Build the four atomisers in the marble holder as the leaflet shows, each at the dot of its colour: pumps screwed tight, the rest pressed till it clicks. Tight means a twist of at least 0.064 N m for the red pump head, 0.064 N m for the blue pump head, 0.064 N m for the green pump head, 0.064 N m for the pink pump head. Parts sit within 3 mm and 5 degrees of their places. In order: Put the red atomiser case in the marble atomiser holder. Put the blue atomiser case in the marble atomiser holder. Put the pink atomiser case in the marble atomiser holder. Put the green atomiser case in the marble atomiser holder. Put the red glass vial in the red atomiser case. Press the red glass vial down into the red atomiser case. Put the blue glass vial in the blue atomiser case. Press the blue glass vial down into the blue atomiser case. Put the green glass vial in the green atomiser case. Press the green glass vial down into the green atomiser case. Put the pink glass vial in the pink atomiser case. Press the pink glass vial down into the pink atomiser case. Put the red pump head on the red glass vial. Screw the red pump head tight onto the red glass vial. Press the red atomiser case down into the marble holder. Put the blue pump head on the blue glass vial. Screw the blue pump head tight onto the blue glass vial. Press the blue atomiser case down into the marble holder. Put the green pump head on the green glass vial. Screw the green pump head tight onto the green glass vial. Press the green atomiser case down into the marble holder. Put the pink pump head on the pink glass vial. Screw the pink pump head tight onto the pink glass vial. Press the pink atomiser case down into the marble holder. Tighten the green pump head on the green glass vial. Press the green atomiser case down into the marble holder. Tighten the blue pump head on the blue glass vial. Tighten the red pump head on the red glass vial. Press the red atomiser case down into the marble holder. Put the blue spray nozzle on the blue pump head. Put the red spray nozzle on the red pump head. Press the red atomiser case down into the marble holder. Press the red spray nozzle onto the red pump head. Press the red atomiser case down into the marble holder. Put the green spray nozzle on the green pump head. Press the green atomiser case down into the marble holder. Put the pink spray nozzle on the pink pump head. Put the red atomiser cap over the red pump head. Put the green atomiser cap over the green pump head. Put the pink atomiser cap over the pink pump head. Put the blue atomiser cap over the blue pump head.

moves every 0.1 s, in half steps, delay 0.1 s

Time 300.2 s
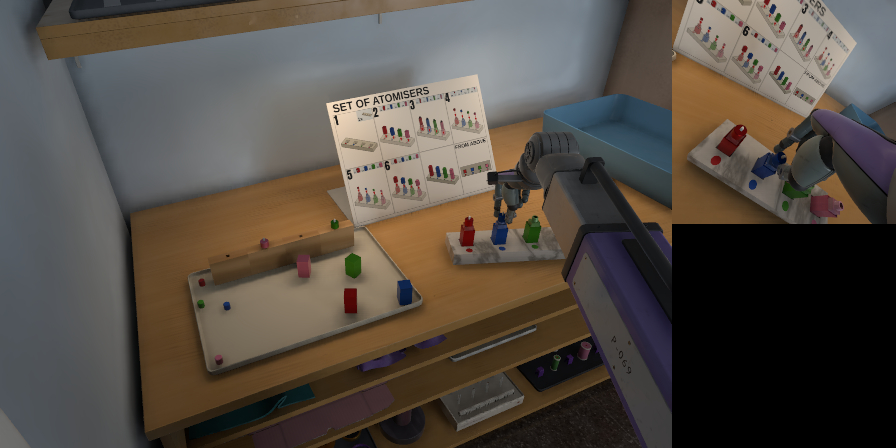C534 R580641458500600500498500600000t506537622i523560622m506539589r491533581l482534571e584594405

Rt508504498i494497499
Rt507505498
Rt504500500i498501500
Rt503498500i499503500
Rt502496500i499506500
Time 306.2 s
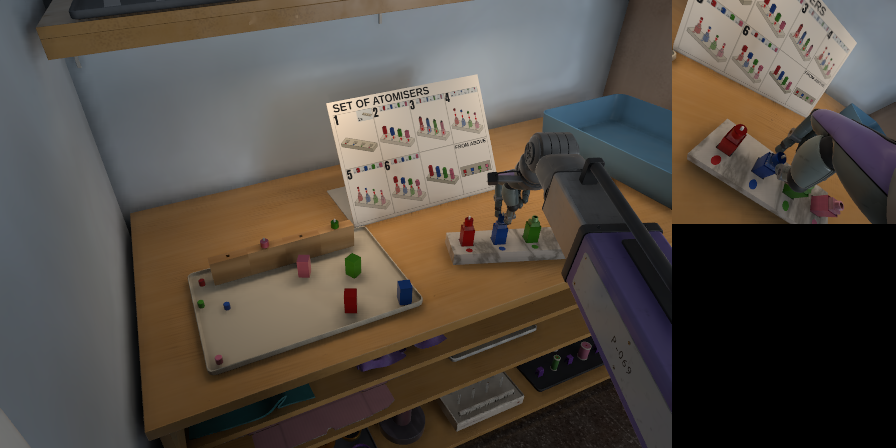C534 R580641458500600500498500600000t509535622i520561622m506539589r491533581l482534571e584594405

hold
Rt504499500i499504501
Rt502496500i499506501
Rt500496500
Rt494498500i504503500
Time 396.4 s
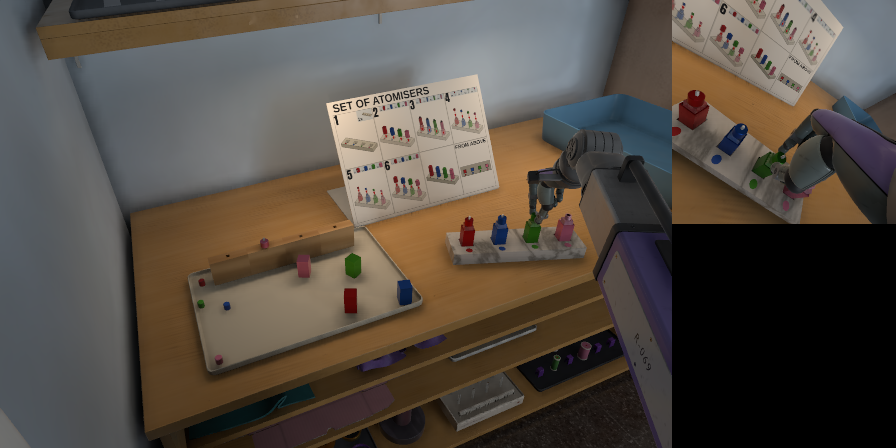C534 R598641458500600500498500600002t515534622i516563622m506538589r491532581l482533572e598594405

Rt494498500i505502500
Rt488502500i510498500
Rt486506500i513494500
Rt490507499i509493499
Rt497507499i503493499
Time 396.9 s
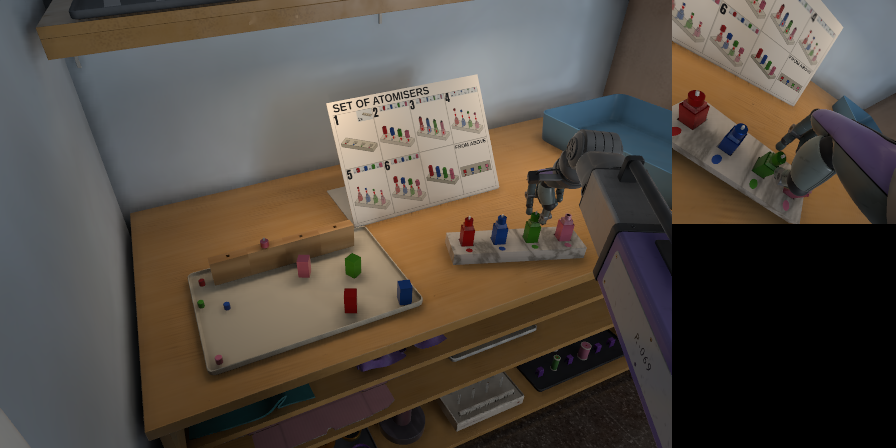C534 R598641458500600500498500600005t505532622i525565623m506538589r491532581l482533572e598594405

Rt503508499i497493499
Rt506508500i495493499
Rt506506500i496496499
Rt505504499
Rt506504498i497498499
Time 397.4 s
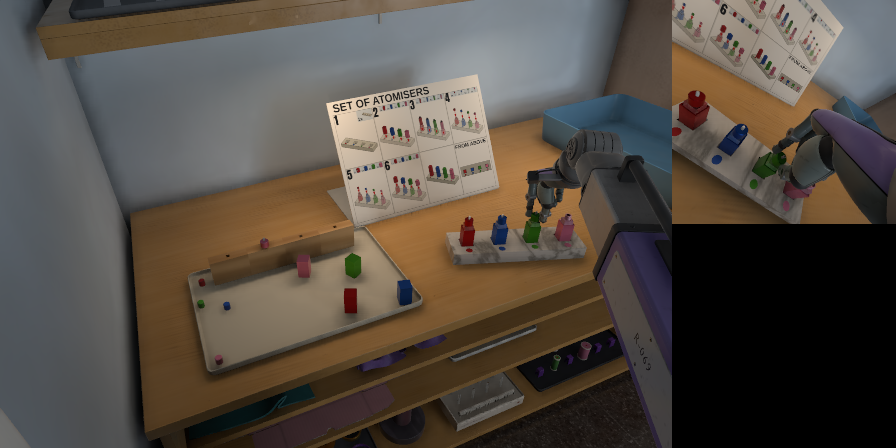C534 R597641458500600500498500600000t504537622i525557622m506539589r491532581l482533572e598594405

Rt507504498i497499499
Rt508503498i495499499
Rt509503499i495498499
Rt508504499i494497499
Rt507504499
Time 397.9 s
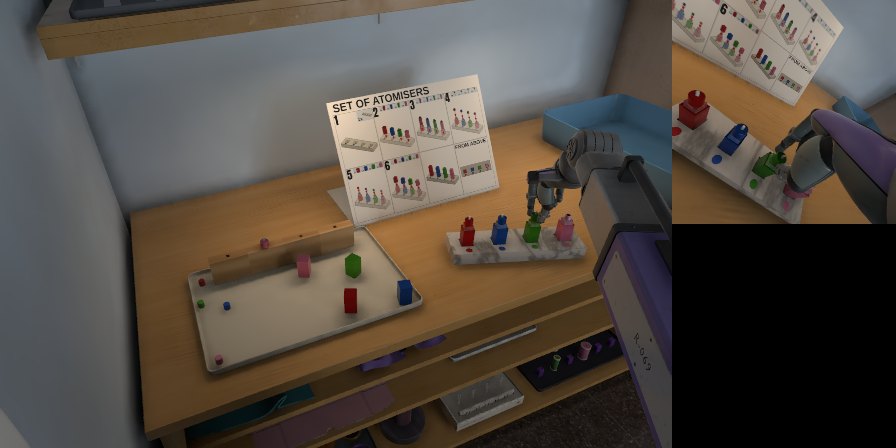C534 R598641458500600500498500600000t510535622i520562622m506538589r491532581l482533572e598594405

Rt506505498
Rt503499500i499501500
Rt502496500i499504500
Rt501495500i499505500
Rt496496499i503503499
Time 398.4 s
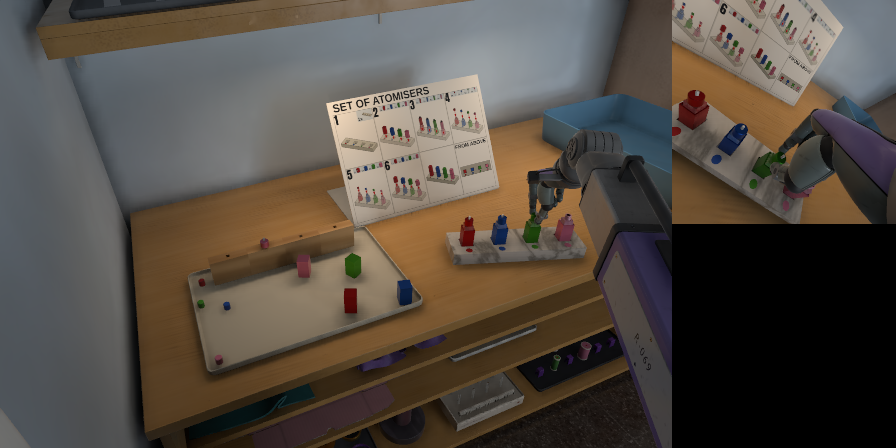C534 R598641458500600500498500600003t516533622i516565623m506538589r491532581l482533572e598594405

Rt490500500i508500500
Rt486505500i512496500
Rt488507500i511493500
Rt495508499i506493499
Rt501507499i499493499
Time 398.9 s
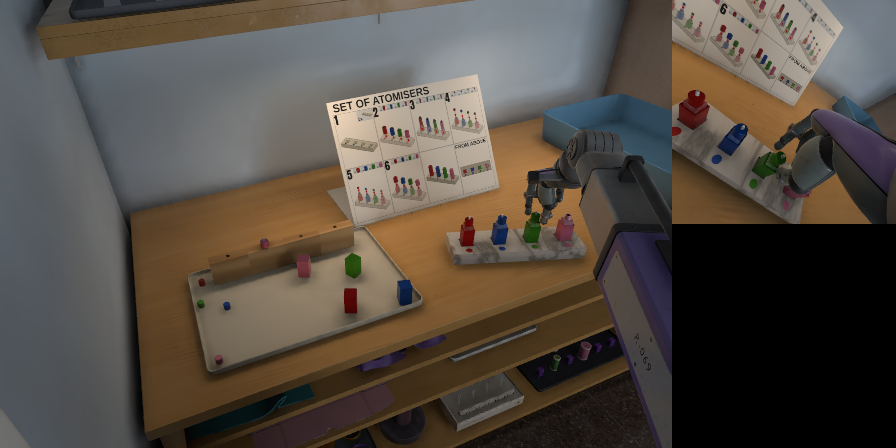C534 R598641458500600500498500600004t505532622i525565622m506538589r491532581l482533572e598594405

Rt505508499i496493499
Rt506506499i496495499
hold
R501500498t505504499i497498499
Rt506503499i496498499
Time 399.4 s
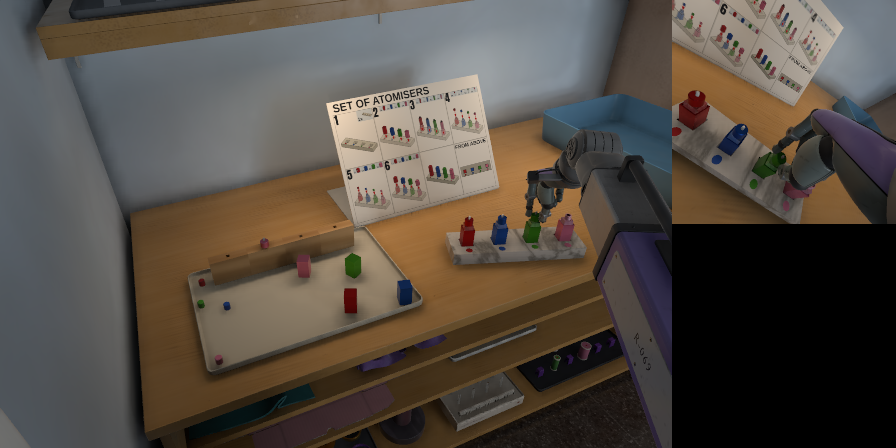C534 R598641458500600500498500600000t504537622i526557622m506538589r491532581l482533572e598594405

Rt507503499i495499500
Rt509503498i495498499
Rt509503498i495497499
Rt508504498i495496498
Rt507505499i497495499
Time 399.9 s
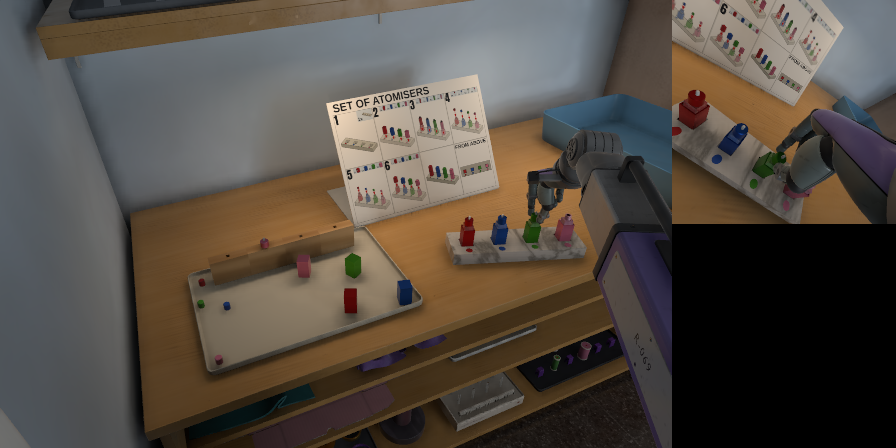C534 R598641458500600500498500600000t512535622i519562622m506538589r491532581l482533572e598594405

Rt503499500i498500500
Rt502497500i499503500
Rt501495500i499504500
Rt499496500i501503500
Rt492498500i506501500
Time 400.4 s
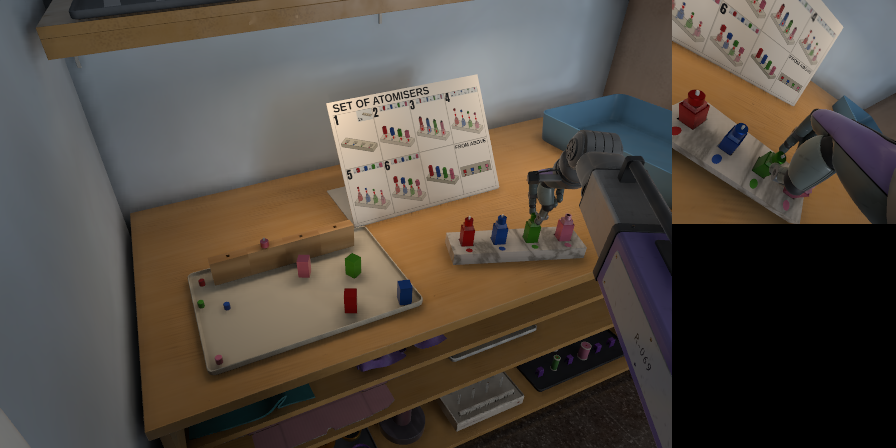C534 R598641458500600500498500600006t516531622i515566622m506538589r491532581l482533572e598594405

Rt487503500i511497500
Rt486506500i512494500
Rt492507500i508493500
Rt499507499i502493499
Rt504508499i497493498
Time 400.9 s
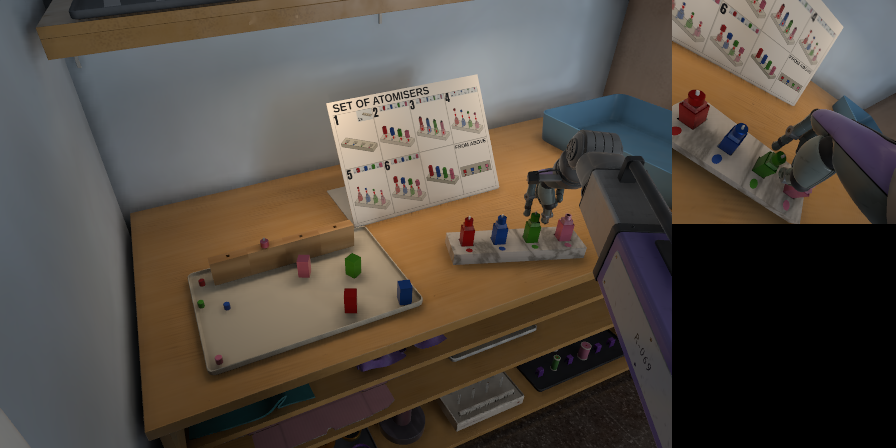C534 R598641458500600500498500600000t501535622i529562623m506538589r491532581l482533572e598594405

Rt506508499i495493499
Rt506506499i497497499
Rt505504499i497498499
Rt506504499i497498500
Rt507503499i496499499
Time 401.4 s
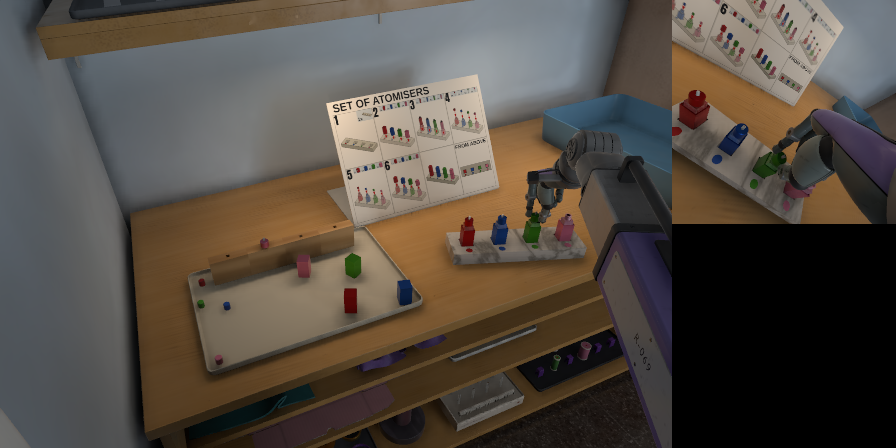C534 R597641458500600500498500600000t505537622i525558622m506538589r491532581l482533572e598594405

Rt508503498i495498499
Rt508503498i494497499
Rt508504498i495496499
Rt507505498i496495498
Ri498495499
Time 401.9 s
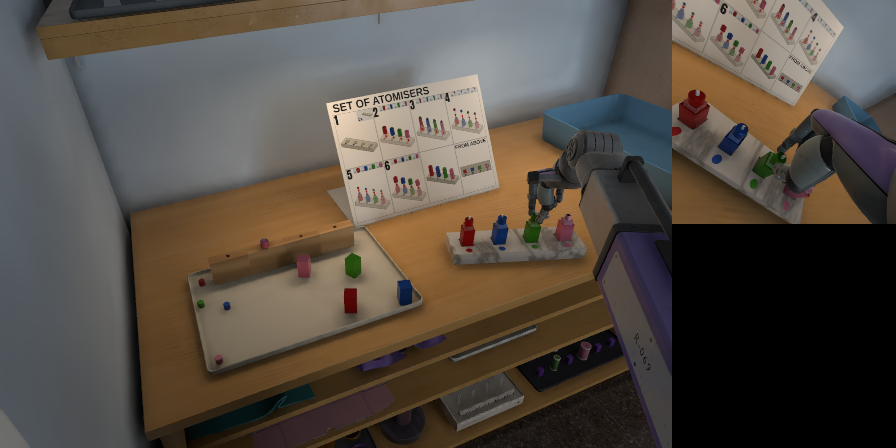C534 R598641458500600500498500600001t513535622i518563622m506538589r491532581l482533572e598594405

Rt502498500i498502500
Rt501495500i499504500
Rt500495500i500504500
Rt495497500i504502500
Rt490501500i510499500
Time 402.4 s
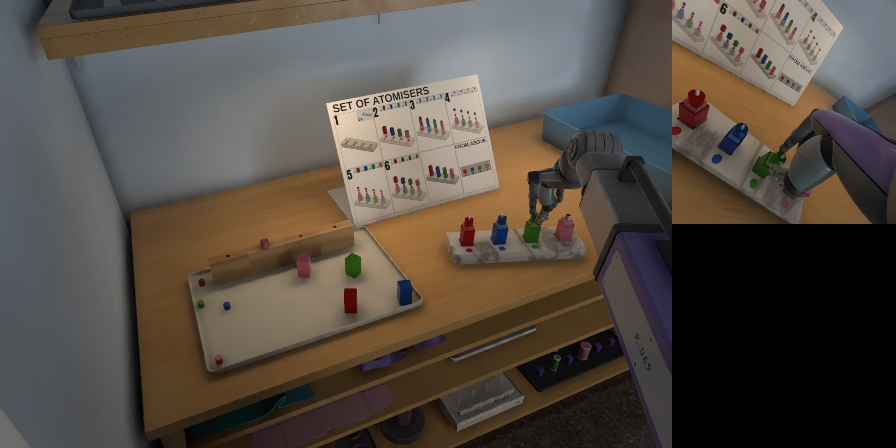C534 R598641458500600500498500600006t516531622i515566623m506538589r491532581l482533572e598594405

Rt486505500i512495499
Rt489507500i510493499
Rt496507499i504493499
Rt502508499i498493499
Rt506508499i496493499
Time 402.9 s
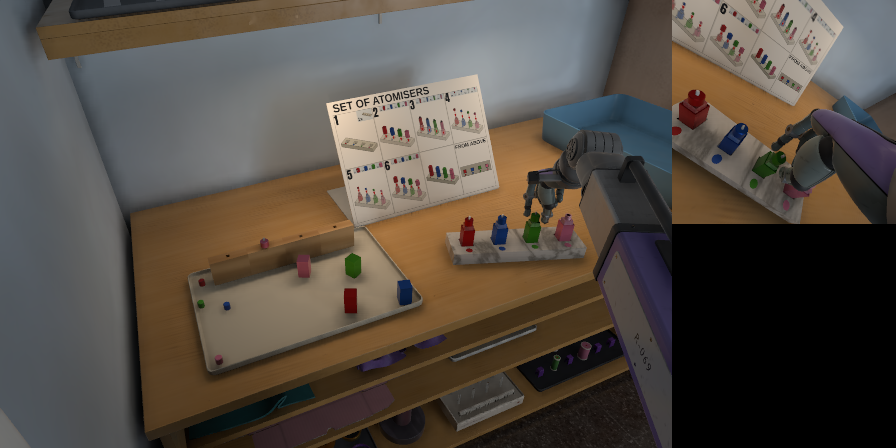C534 R598641458500600500498500600000t501536622i529559622m506538589r491532581l482533572e598594405

Rt506506499i496496499
hold
Rt505504499i497498499
Rt506503499i496498499
Rt507503499i495499499
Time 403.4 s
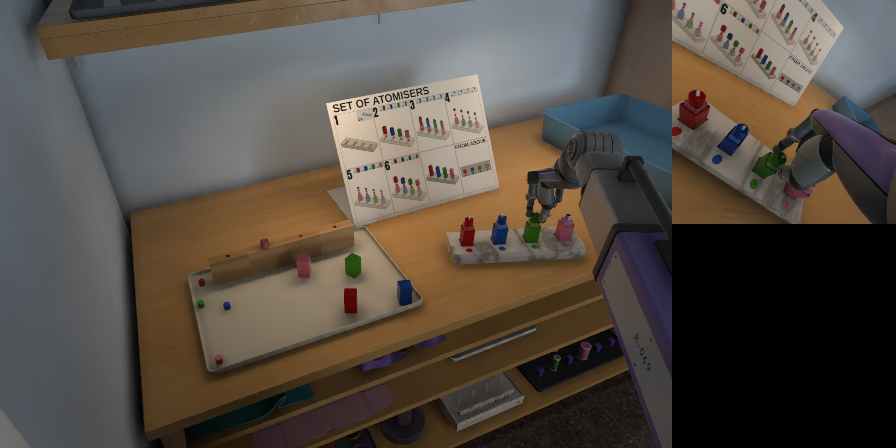C534 R597641458500600500498500600000t505537622i525558622m506538589r491532581l482533572e598594405

Rt509503499i495498499
Rt509503498i495497499
Rt508504498i496496499
Rt506505498i497495499
Rt503499500i498500500
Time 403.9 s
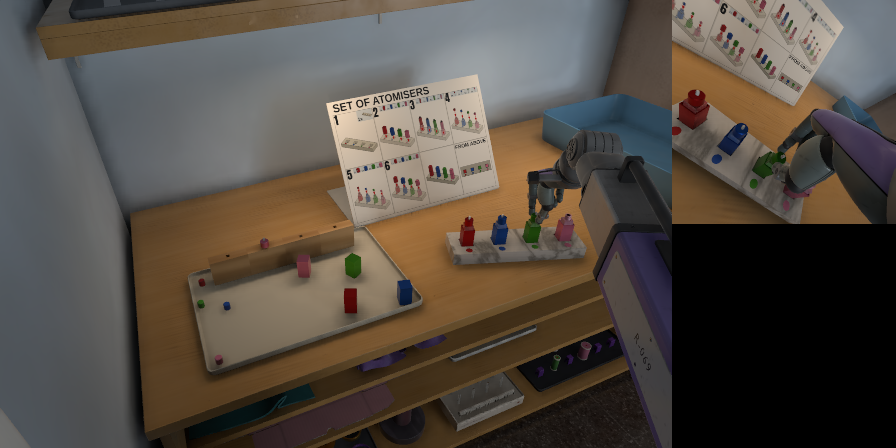C534 R598641458500600500498500600001t513535622i518563622m506538589r491532581l482533572e598594405

Rt502496500i499503500
Rt501495500i499504500
R500500500t497496500i502503500
Rt491499500i507501500
Rt487504500i512496500
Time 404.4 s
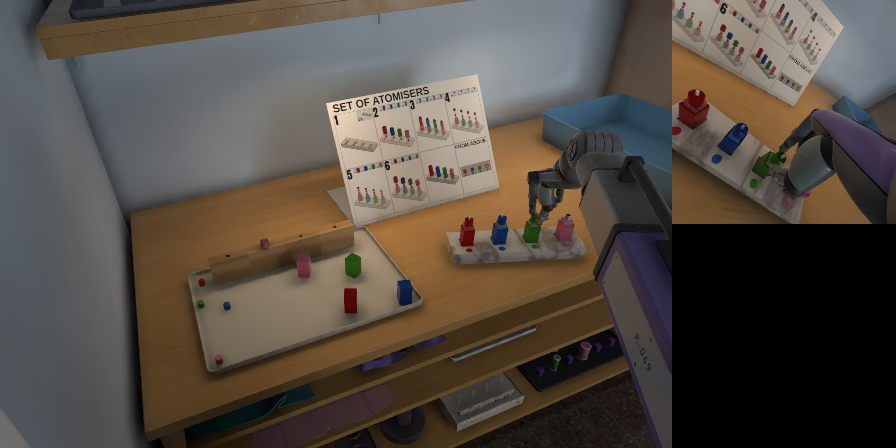C534 R598641458500600500498500600007t516530622i516567623m506538589r491532581l482533572e598594405

Rt487507500i512494500
Rt493507500i507493499
Rt500507499i500493498
Rt505508499i496493499
Rt506508499i496494499
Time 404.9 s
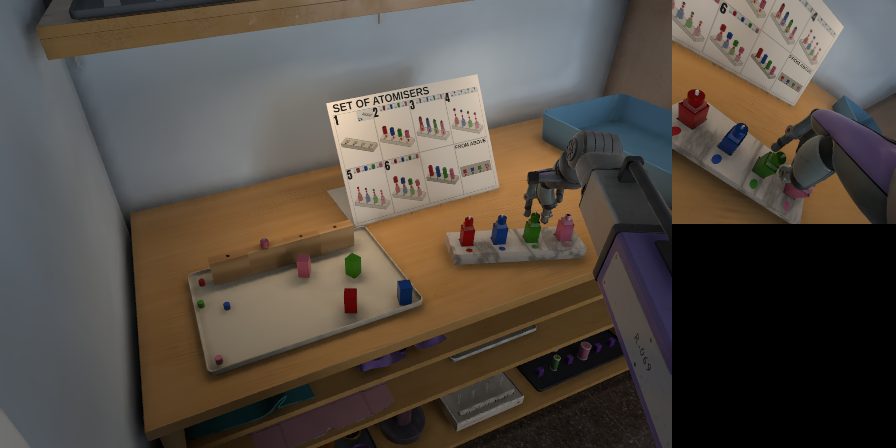C534 R598641458500600500498500600000t502536622i528558622m506538589r491532581l482533572e598595405

Rt505505499i497497499
Rt505504499i497498499
Rt506504498i496499499
Rt507503498i496499499
Rt508503498i495499499
